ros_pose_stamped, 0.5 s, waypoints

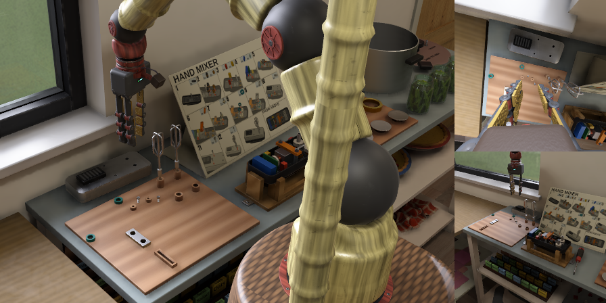R 719 -173 217, 0 -1 -100, 18 -98 1, 38. Base. Camera -300 695 1038, 53 -64 -55, -75 -66 5
pose: {position: {x: 0.7193, y: -0.1731, z: 0.2165}, orientation: {x: 0.996, y: 0.093, z: -0.001, w: 0.005}}
gripper: {position: 0.0376}
base: {forward: 0.0000, left: 0.0000, turn_left: 0.000}

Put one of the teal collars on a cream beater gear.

pose: {position: {x: 0.7425, y: -0.1325, z: 0.1710}, orientation: {x: 0.996, y: 0.093, z: 0.000, w: 0.002}}
base: {forward: 0.0001, left: -0.0001, turn_left: 0.000}
